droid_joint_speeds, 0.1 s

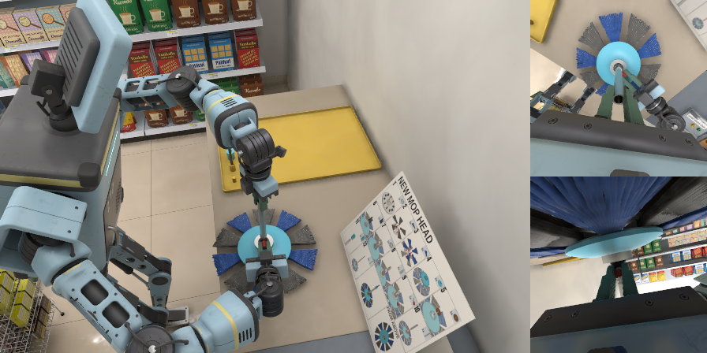R joints 70 45 -72 80 -37 55 -93, 507 -135 68, -1 94 -33, -100 -1 0, 13. L joints 123 -13 -102 52 -68 88 91, 508 -107 234, 0 1 -100, 48 -88 -1, 18. Torso joints 479. Base. Camera 507 -802 1073, 2 69 -73, 100 -8 -5

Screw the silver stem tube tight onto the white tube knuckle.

[0.00, 0.00, 0.00, 0.00, 0.00, 0.00, 0.00, 0.93, -0.08, 0.00, 0.15, -0.02, -0.17, 0.09, -1.91, 0.90, 0.000, 0.000, 0.000, 0.00]
